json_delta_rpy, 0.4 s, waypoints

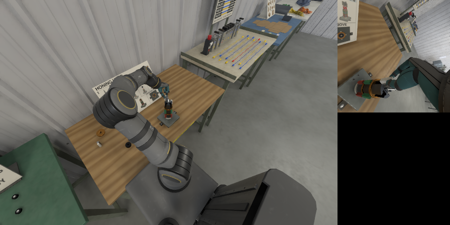R 390 -272 211, -27 3 -96, 0 -100 -3, 0, tips 13 31 105, 13 49 105, 6 38 53. Base. Camera -8 105 761, 42 -43 -80, -72 -70 0

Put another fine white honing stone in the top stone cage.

{"arm": {"position": {"x": 0.1, "y": 4.4, "z": -2.7}, "rotation": {"roll": -4.0, "pitch": -0.2, "yaw": 0.0}, "grip": 0.01, "thumb": {"thumb_x": 1.1, "thumb_y": 8.2, "thumb_z": -2.4}, "index": {"index_x": 1.0, "index_y": -8.7, "index_z": -2.9}, "middle": {"middle_x": 0.0, "middle_y": 0.0, "middle_z": -0.1}}, "base": {"forward": -0.1, "left": 0.0, "turn_left": 0.0}}
